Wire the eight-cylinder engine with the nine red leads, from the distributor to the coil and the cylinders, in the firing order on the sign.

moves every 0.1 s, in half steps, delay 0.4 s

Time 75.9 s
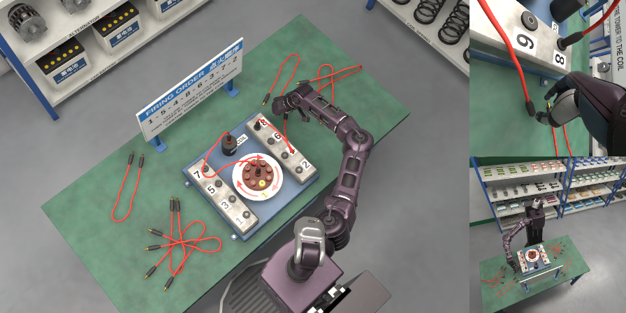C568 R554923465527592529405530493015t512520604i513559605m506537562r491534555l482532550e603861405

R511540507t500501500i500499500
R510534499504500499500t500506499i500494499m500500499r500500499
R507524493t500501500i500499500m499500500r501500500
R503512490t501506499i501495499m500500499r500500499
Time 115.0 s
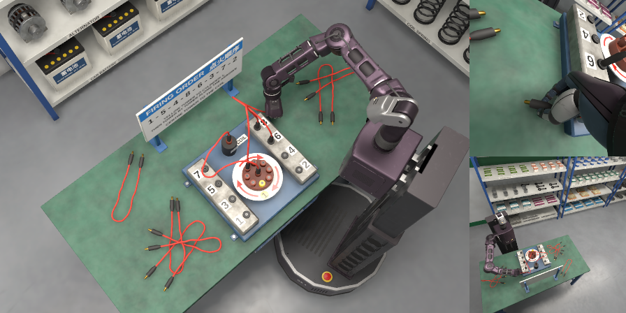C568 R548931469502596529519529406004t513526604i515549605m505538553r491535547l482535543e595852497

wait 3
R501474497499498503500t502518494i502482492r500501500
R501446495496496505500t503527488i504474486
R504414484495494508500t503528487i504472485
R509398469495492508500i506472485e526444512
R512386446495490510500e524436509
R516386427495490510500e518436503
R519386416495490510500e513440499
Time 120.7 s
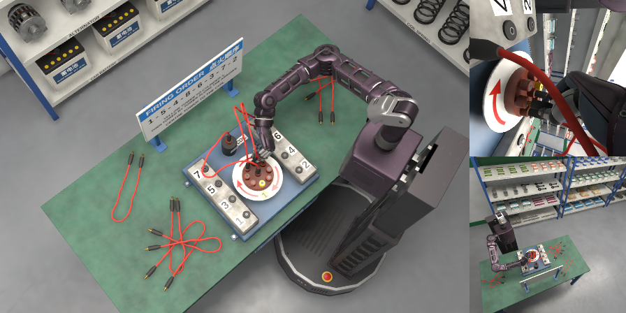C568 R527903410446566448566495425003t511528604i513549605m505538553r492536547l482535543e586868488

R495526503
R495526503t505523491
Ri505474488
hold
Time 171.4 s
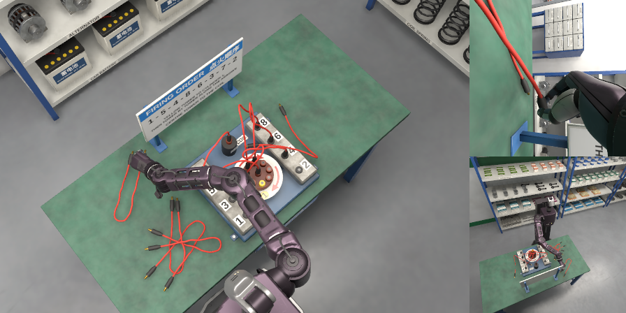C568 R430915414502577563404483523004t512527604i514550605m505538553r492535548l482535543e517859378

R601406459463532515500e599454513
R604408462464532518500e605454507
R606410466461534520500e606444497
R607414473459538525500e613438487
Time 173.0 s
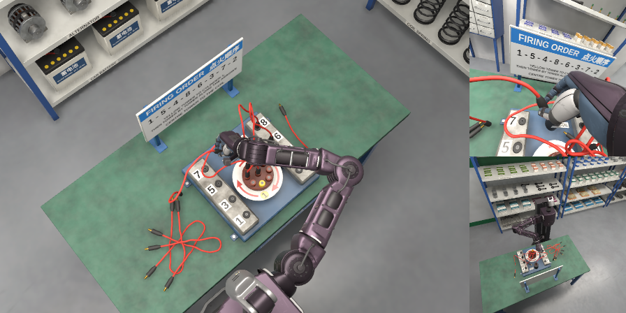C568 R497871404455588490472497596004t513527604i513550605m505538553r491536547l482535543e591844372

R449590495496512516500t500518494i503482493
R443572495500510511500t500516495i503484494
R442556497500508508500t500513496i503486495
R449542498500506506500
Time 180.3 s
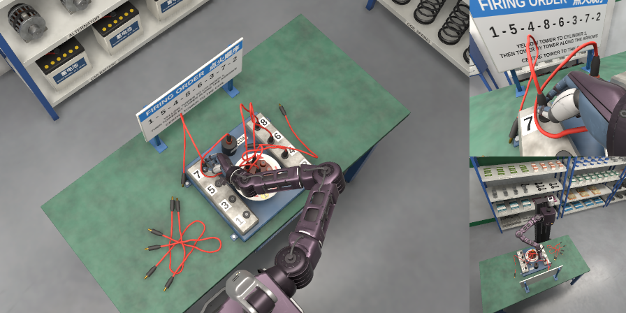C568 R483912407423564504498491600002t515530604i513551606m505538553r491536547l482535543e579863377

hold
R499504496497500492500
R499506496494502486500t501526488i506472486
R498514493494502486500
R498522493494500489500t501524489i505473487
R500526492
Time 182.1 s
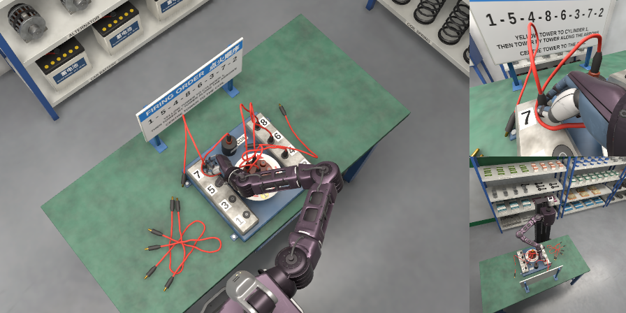C568 R483915406428570503498493600002t515530604i514551606m505538553r491536547l482535543e578862378

Rt503523490i505475488
hold
hold
Rt502512496i502487496
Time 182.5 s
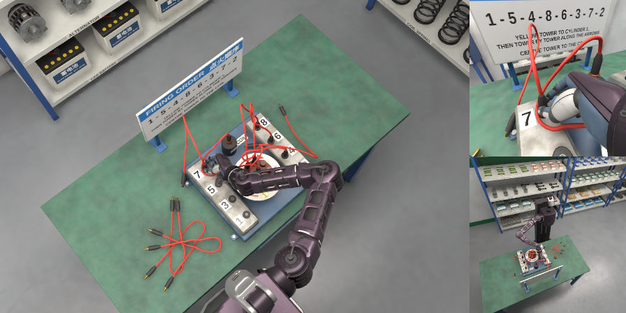C568 R483914406429570502498495600002t513529604i513551606m505538553r491536547l482535543e578862378

Rt500501500i500500501
Rt500498500i500502500
Rt500496500i500504500
R501498499t501496500i500503499
Rt500497500
Rt500498500m500499502r500499502l500500501
Rm500500504r500499503l500499503
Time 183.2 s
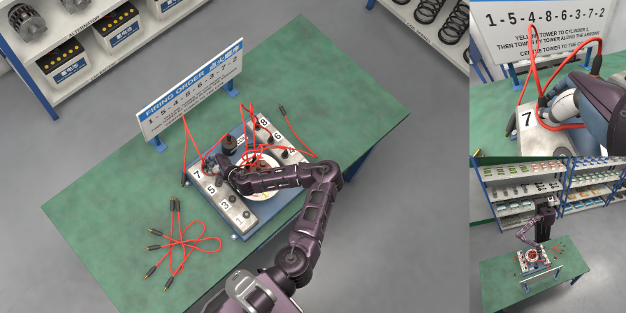C568 R483913406429570502498495600006t512527605i513553607m505538553r491536547l482535543e578861378

R507490498m500499507r500497504l501498504
R524472498i500499499r500499505l501499504
R544450498m500500503l500500503
R558432498m500500502r500500503l500500502
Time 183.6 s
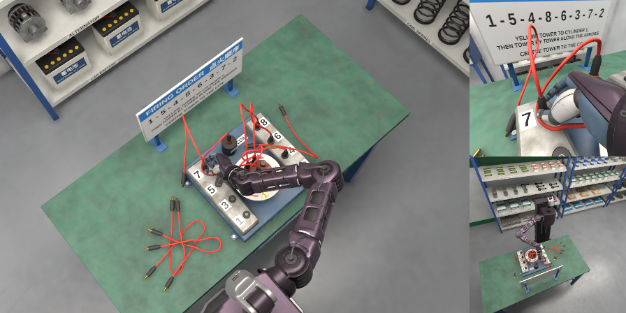C568 R484913406429570502498495600010t513524604i513556606m505537554r492535548l482535543e578861378

R558412498t500496500i500503500m500500502
R547394498500500500500r500500502l500500501
R528380500t500497500m500500502l500500501
R513368498
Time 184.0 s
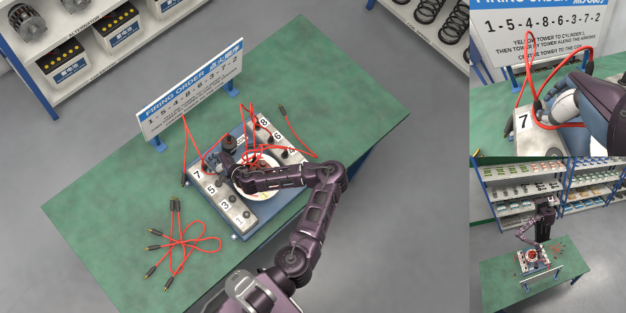C568 R489907406429570502498495600010t513524604i513555605m505537559r492534553l482534548e586857375

R504364499
R500364497
R499378499
R497400497
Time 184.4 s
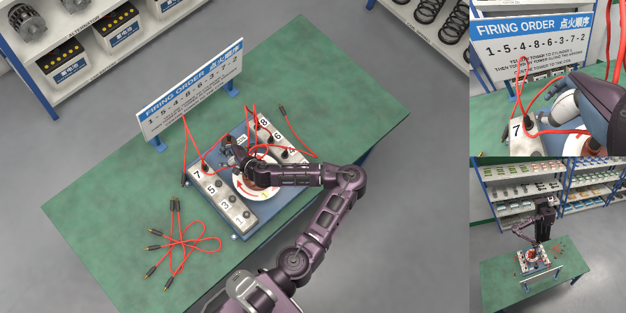C568 R497887406429570502498495600015t513520604i513558605m505536562r492534555l482533549e595849369

R497434497
R497468497
hold
hold
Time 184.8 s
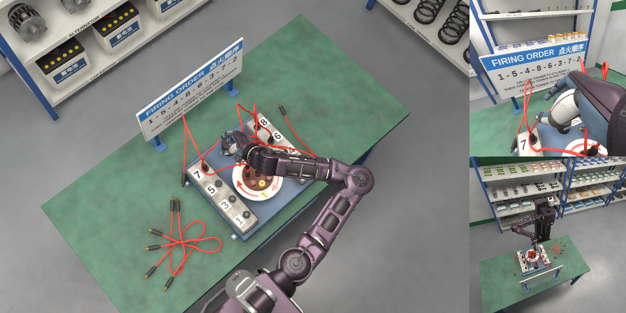C568 R498863406429571502498495600015t513520604i513558605m505536562r492534555l482533549e594845370

R499500499
hold
hold
R499500499
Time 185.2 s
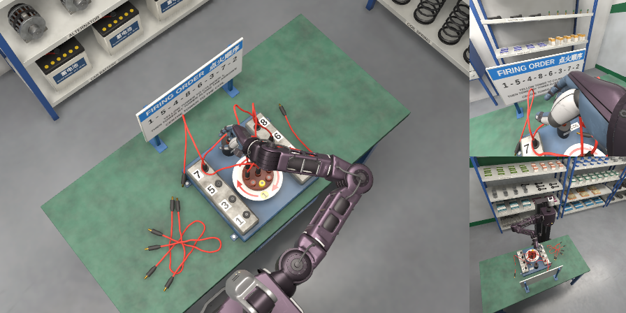C568 R497856406429571502498495600015t513520604i513558605m505536562r492534555l482533549e594845370

hold
R497500500
hold
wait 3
B500499506
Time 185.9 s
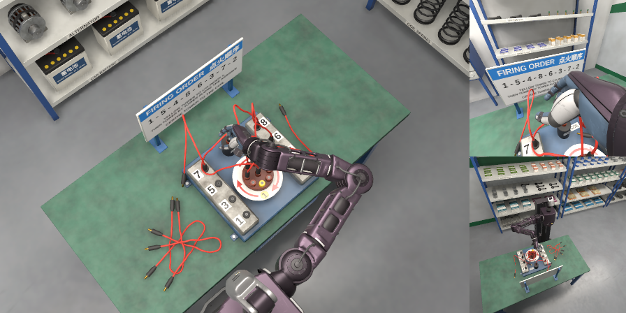C568 R497857407429570502498495600015t513520604i513558605m505536562r492534555l482533549e594845370

B501497516
B502496529
B503494540
B504493550
B505491560
R499500498 B505490568
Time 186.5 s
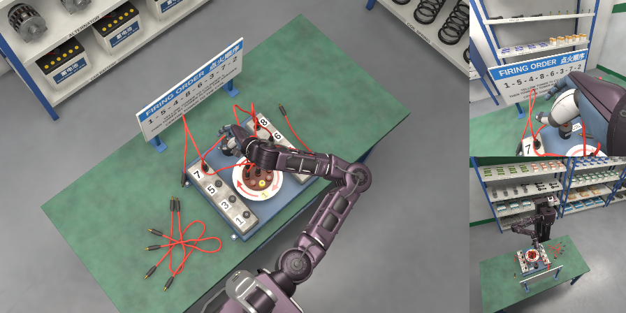C568 R494856406429570500495495600015t513520604i513558605m505536562r492534555l482533549e590845374

B505489574
B506488579
B506488582
B506488583
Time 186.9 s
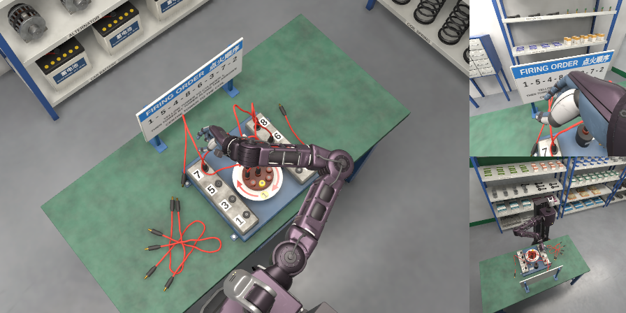C568 R475857403430570489480495598015t513520604i513558605m505536562r492534555l482533549e573845386

B506488583
B507488580
B506489576
B505490570
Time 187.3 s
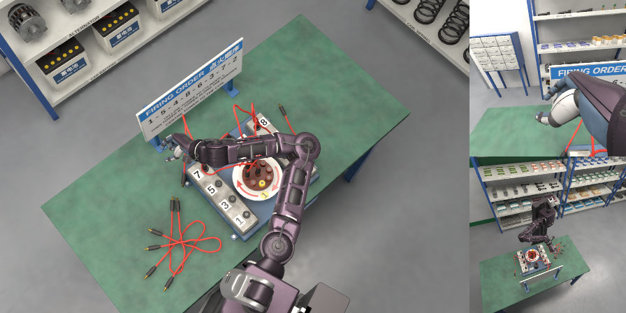C568 R448857392434570474459495591015t513520604i513558605m505536562r492534555l482533549e547845398

B504491562
B504492552
B504493543
B503495532
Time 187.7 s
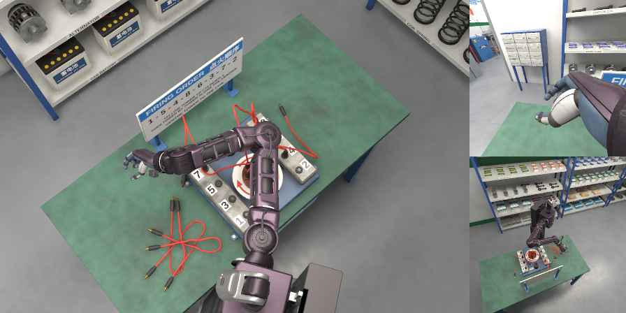C568 R423857376442571460439495579015t513520604i513558605m505536562r492534555l482533549e520845404

B501497520
hold
hold
hold
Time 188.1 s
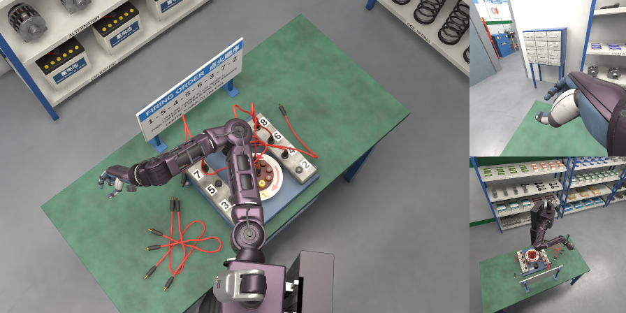C568 R410857363448571452429495570015t513520604i513558605m505536562r492534555l482533549e503845404

hold
hold
E498499
E484498
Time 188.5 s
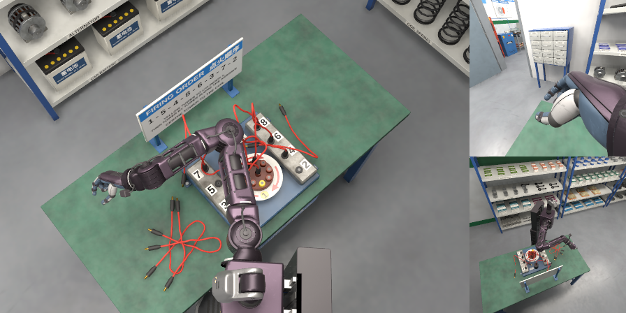C568 R409856360449570451427495568015t513520604i513558605m505536562r492534555l482533549e502845404

E459496
E426493
E394489
E367486
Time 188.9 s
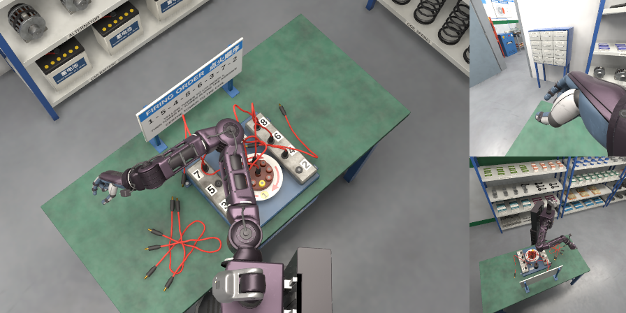C568 R409857360449570451427495568015t513520604i513558605m505536562r492534555l482533549e502845404

E348485
E338484
E338484
E347485
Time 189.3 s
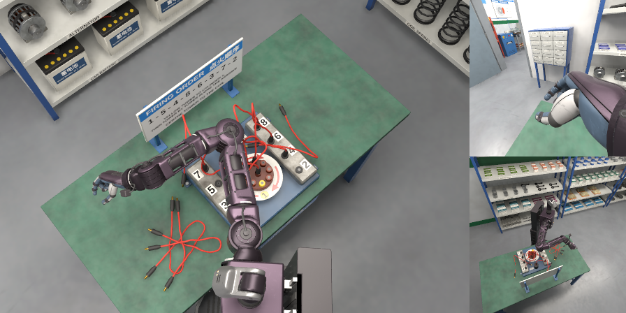C568 R409857360449570451427495568015t513520604i513558605m505536562r492534555l482533549e502845404

E365487
E392489
E426492
hold
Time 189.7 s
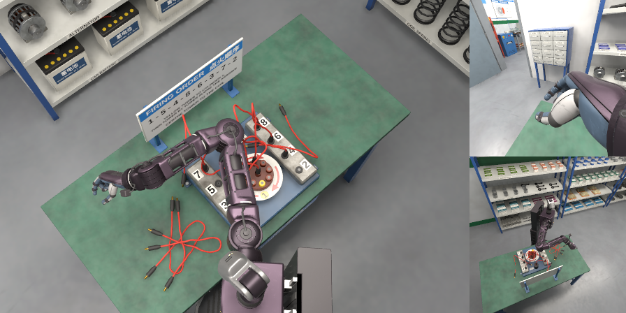C568 R409857360449570451427495568015t513520604i513558605m505536562r492534555l482533549e502845404

hold
hold
hold
hold
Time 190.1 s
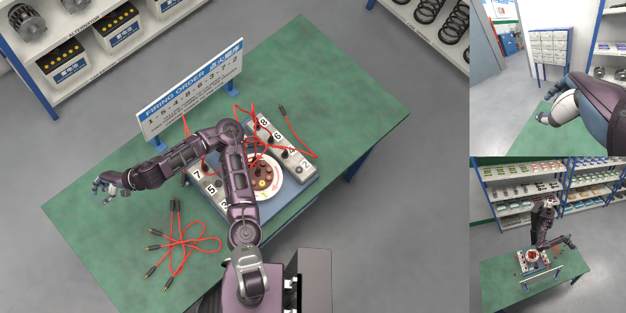C568 R409857360449570451427495568015t513520604i513558605m505536562r492534555l482533549e502845404

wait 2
R513500512501502494500
R529502528501504488500
R547504548504504480500
R558506559505506474500
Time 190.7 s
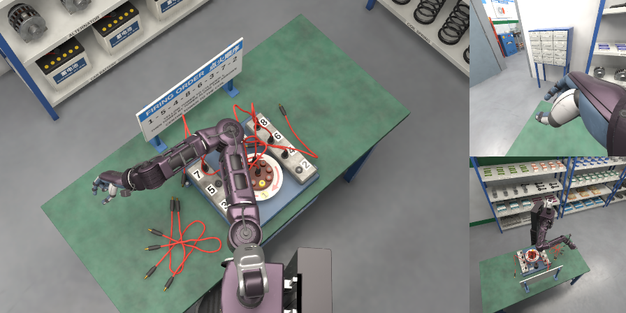C568 R409857360449570451427495568015t513520604i513558605m505536562r492534555l482533549e502845404

R554506557505504476500
R541504543502504480500
R522502523
hold
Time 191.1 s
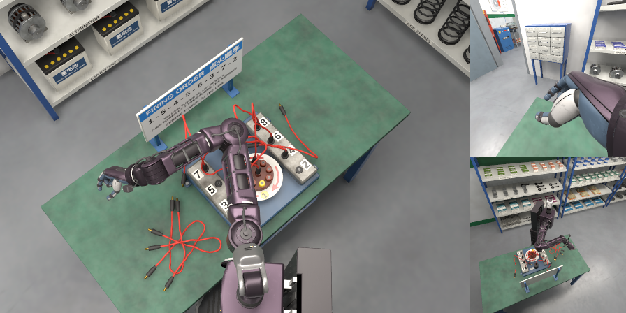C568 R414857367454575453428500570015t513520604i513558605m505536562r492534555l482533549e509844405

R500500498
hold
hold
hold
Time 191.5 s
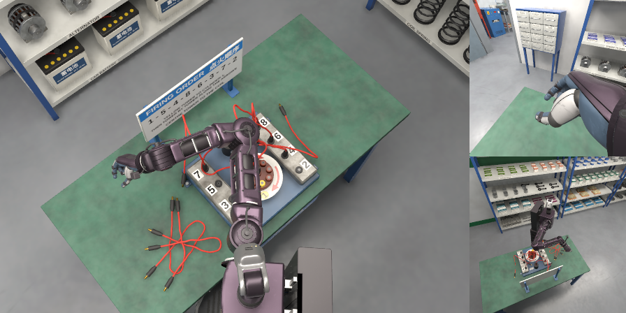C568 R422858375462581455430507571015t513520604i513558605m505536562r492534555l482533549e513845405

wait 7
Re502500500
Re502500500
Re500500498
Re500500498
Re502500500
Re502500498
Re502500498
Re502500498
Re502498498
Re502500498
Re500500500
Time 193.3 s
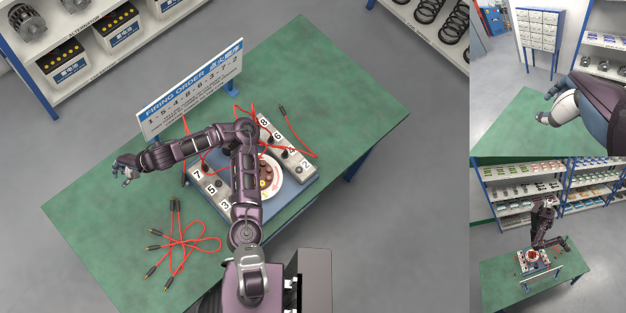C568 R422858374462581455430507571015t513520604i513558605m505536562r492534555l482533549e513845405

Re500500498
Re500500500
Re500500500
Re500500500
